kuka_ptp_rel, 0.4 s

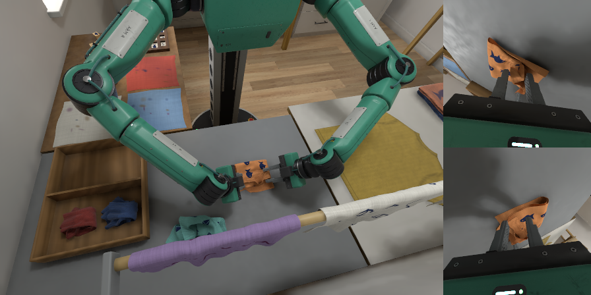R joints 79 38 -109 83 -51 57 -59, 572 -133 36, -29 57 -77, -93 1 36, 30. L joints 69 22 -93 77 -66 60 -42, 573 -27 36, -30 -58 -76, 93 0 -37, 30. Torso joints 651. Base. Camera 826 -283 719, -50 15 -85, 24 97 3

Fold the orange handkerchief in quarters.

R: PTP_REL {A1 1.81, A2 2.07, A3 -0.92, A4 4.02, A5 -6.08, A6 -8.32, A7 -0.82}
L: PTP_REL {A1 1.73, A2 1.86, A3 -1.31, A4 4.11, A5 -7.64, A6 -6.87, A7 0.58}
